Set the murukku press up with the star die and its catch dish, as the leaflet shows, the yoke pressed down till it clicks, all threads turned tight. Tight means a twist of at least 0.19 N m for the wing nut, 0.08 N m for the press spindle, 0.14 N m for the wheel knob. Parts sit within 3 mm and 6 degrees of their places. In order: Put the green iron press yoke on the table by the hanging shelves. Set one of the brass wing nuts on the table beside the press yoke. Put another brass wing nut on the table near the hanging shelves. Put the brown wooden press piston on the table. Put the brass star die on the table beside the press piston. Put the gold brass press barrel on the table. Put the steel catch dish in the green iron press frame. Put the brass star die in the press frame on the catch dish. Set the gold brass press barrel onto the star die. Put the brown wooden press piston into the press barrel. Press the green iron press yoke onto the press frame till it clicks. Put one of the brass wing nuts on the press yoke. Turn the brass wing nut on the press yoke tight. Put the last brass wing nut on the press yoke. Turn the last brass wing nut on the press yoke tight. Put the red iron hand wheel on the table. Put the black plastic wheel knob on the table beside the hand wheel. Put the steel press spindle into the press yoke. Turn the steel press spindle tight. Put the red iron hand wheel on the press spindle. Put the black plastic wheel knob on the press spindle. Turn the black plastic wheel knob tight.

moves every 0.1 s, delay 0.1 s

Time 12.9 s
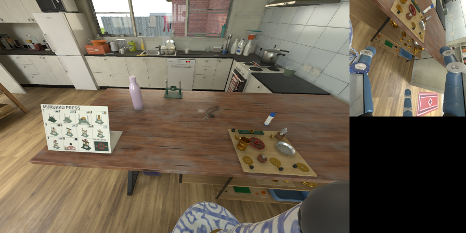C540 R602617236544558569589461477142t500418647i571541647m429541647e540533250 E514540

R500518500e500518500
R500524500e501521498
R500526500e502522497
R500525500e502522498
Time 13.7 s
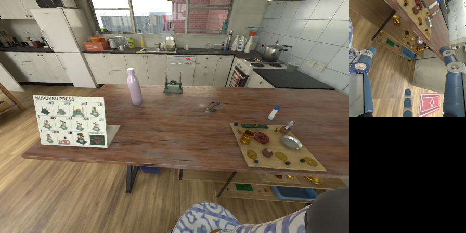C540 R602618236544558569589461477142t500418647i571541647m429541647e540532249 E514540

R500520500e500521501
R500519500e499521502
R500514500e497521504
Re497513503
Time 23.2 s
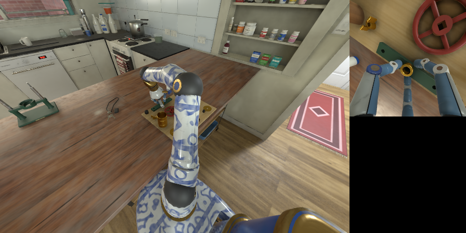C546 R477632411522595523435532431033t500477647i521512646m477513647e509552332 E454546

Rt500522489i473485484m529484483
Rt500518491i478488487m525487486
Rt500518491i477488486m527487485
Rt500520489i474487484m530485482
R499498500t500523487i472485481m532484479
R499491499
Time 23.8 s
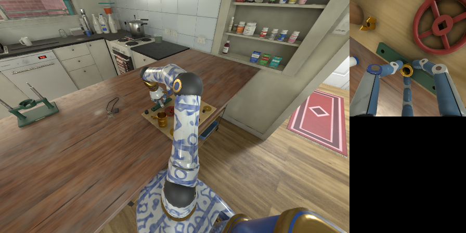C546 R477632411522595523435532431027t500480645i518509645m479511646e509552332 E454546

R500483499t500520490i474487484m529485482
R500477500t500515493i478490488m525486486
R500475500
R499475499t500518491i474488484m528485483
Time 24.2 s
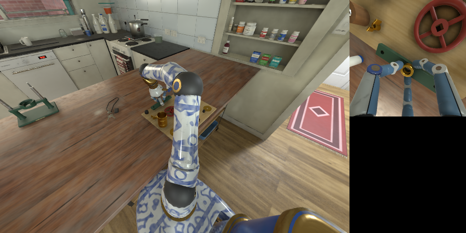C546 R477626411522595523435532431027t500481645i519509645m479512646e508550331 E454546

R500478499t500520489i471487481m530483480
R500486500t500522488i470486480m532482479
R500494500
hold
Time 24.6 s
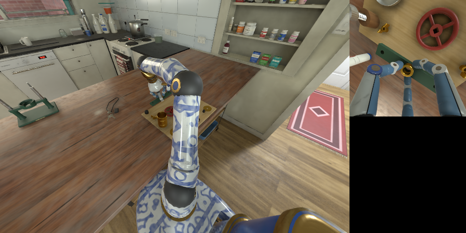C546 R477618411522595523435532431027t500481645i519510645m479512646e508549329 E454546

hold
R495487498500499500500
R487476497500498501500e497499499
R473473493501495503500
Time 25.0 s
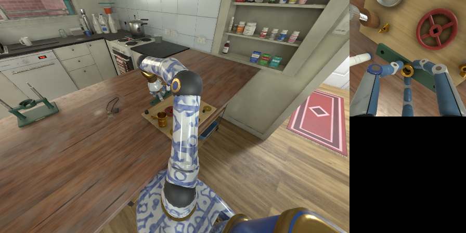C546 R476616410522595523435532431027t500481645i519510645m479512646e507549328 E454546

R461478489501492506500
R448483484502488511500
R442489481503484515500t500521489i470487480
R440495479504482516500
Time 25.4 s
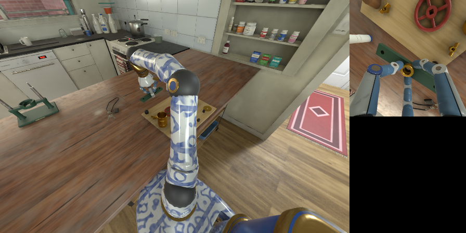C546 R457607406508596528442527423027t500481645i519510645m479512646e505546325 E454546

R440499478504481515500e504497496
R439501477503481510500
R439503476502481506500
R438504475502481502500
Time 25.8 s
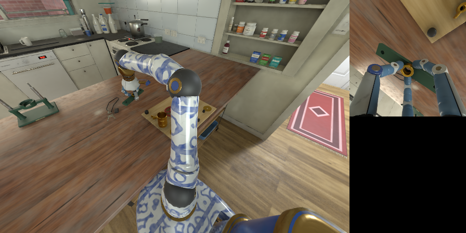C546 R431607397484594531461523411027t500481645i518510645m479512646e502547326 E454546

R441506474502481500500
R441507473502481498500
R441509472502482496500
R441510471502483492500
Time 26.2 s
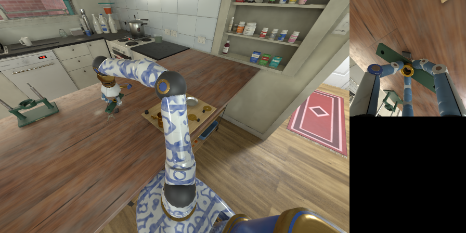C546 R406610386478593528487525404027t500481645i518510645m479512646e489552331 E454546

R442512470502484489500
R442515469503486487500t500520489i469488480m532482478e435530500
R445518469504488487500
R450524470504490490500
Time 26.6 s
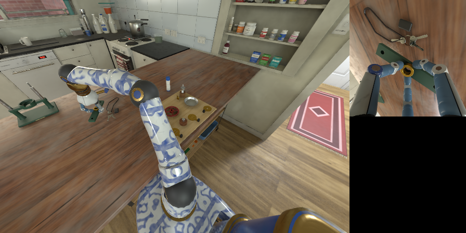C546 R385615375486595526510528404027t500481645i518510645m479512646e470560332 E454546

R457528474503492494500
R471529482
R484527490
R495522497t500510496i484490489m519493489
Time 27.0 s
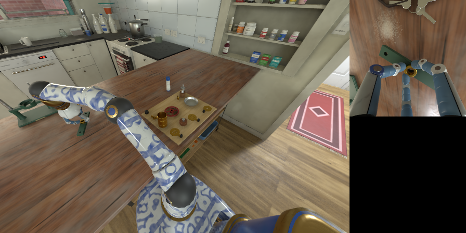C546 R367627365493596529524529407000t500494638i505504639m492501639e450572326 E454546

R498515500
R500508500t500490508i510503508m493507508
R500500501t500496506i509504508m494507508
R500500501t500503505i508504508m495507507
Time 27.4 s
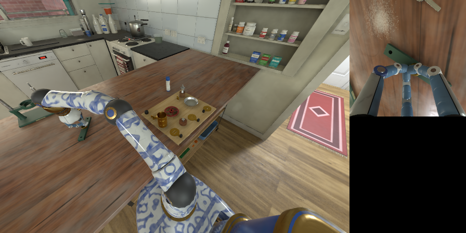C546 R365632364492595529523530408000t500492642i504503639m493500639e448573327 E454546

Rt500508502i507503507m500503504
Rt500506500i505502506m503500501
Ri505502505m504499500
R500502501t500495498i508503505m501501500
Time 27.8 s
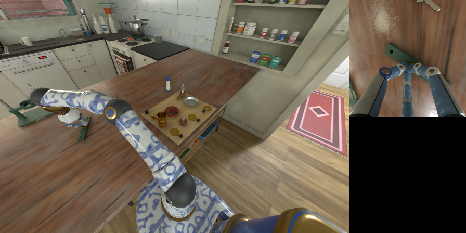C546 R365631364492595529523530407001t500493648i504503642m488505647e449573326 E454546

R500495502t500490499i515507506m496505500
R501486502t500485499i522511505m490509499
R501479501t500484500i527514504m486509500
R500478500i513507500m490506500
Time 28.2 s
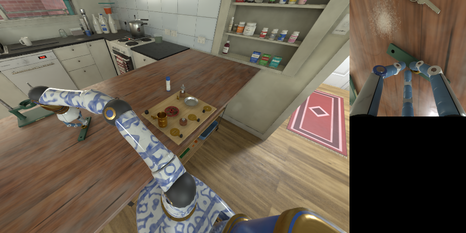C546 R365628364493595529523530407018t500483647i515509647m486509647e448573325 E454546

R500487500i502502499m495502500
Ri496498499
hold
hold
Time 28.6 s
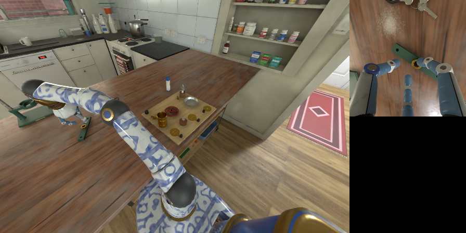C546 R365622364493595529523530407041t500472647i526515647m476514646e447572324 E454546

hold
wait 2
R505487504
R513475509500501500500
R526471518499505503500
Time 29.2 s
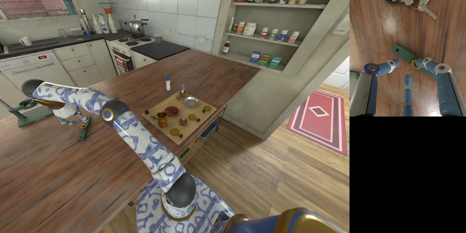C546 R366621364493595529523530407040t500472647i524514647m476514646e448572324 E454546

R539474528497510506500
R549479534496513509500
R554483535496516512500e562472518
R557488535496518513500
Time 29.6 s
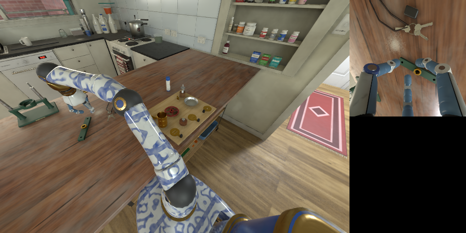C546 R383609377487595527506528404040t500472647i524514647m476514646e470559330 E454546

R558490534497519513500
R558493533497521511500
R559494532497522509500
R559495532497524506500
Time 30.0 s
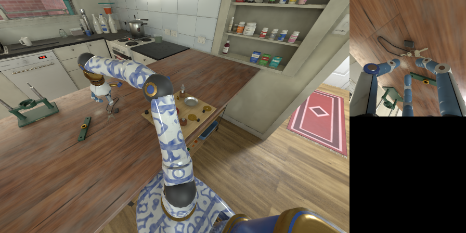C546 R404606389478593528478523405040t500472647i524514647m476514646e488552331 E454546

R560496531497525504500
R559497529497525503500e525494494
R560499528497525503500
R561499528497525503500
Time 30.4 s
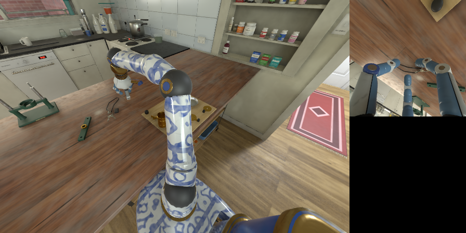C546 R429605402481593532444517419040t500472647i524514647m476514646e501547327 E454546

R562500526497525503500
R562501525494524501500
R562502525491524500500
R562504525489523498500
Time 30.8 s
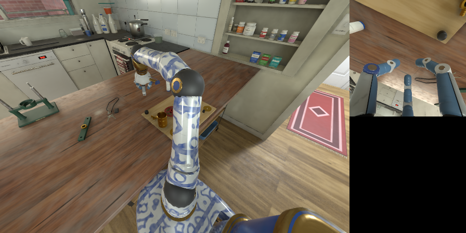C546 R455605413489594532419510443040t500472647i524514647m476514646e508547326 E454546

R562505523487521498500
R562508521487519498500
R562512521487518498500
R558517518491514498500
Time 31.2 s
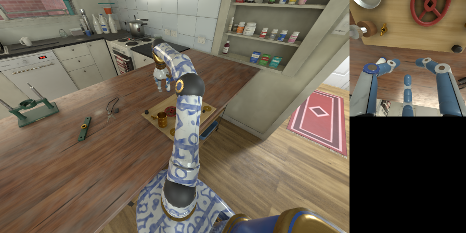C546 R482607422498599517405503470040t500472647i524514647m476514646e511555336 E454546

R552522515494510499500
R538525509497506499500e516517510
R521525505
R508516502
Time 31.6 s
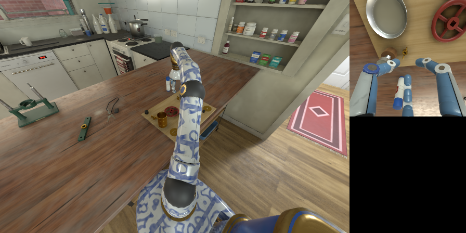C546 R503615427500600507401501485040t500472647i524514647m476514646e516565344 E454546

R502506500
hold
hold
hold
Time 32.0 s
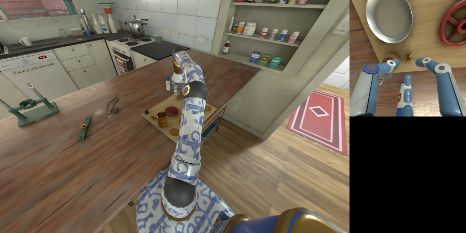C546 R506620428501600507401502485040t500472647i524514647m476514646e518566344 E454546

hold
R500500500
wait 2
R499510499500501500500t500498500i502501500m498501500
R498521498500503500500
R498523499i501501500
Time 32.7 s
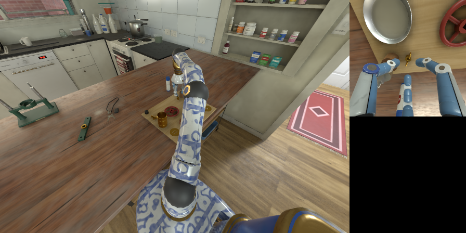C546 R505622428501600507401502486042t500471647i525514647m475514646e518566344 E454546

R498519499500502500500
R499517500
R500515500t500503500i497498500m502499500
R501509500t500506500i495497500m504498500
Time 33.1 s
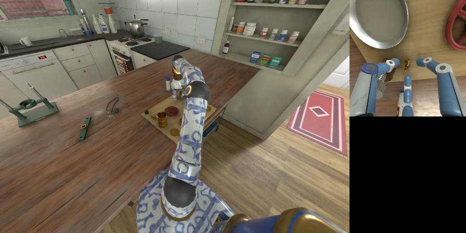C546 R505632427502600507401502489043t500471647i525515647m475515646e520566344 E454546

R501503500
Rt500506500i495497500m504498500
Rt500506500i495497500m504498500
Rt500506500i495497500m504498500
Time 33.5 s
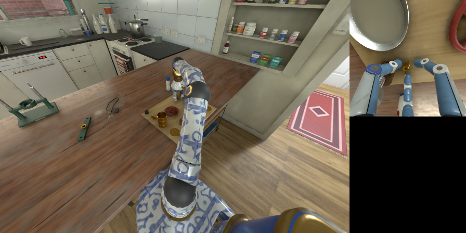C546 R505632427502600507401502489031t500478647i520512647m479513646e520566344 E454546

Rt500506500i495497500m504498500
Rt500506500i495497500m504497500
Rt500506500i495497500m504497500
Rt500506500i495497500m504497500
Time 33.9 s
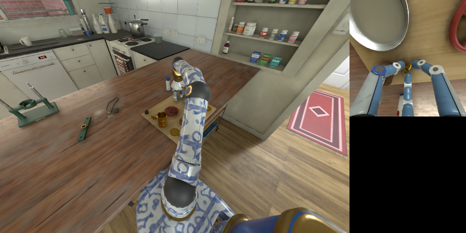C546 R505632427502600507401502489019t500485647i515508647m483510647e520566344 E454546

Rt500500499i499499499m504497500
Rm505497500
R499499500t500507497i494496497m505497497
R500492500t500515494i486492493m512493493
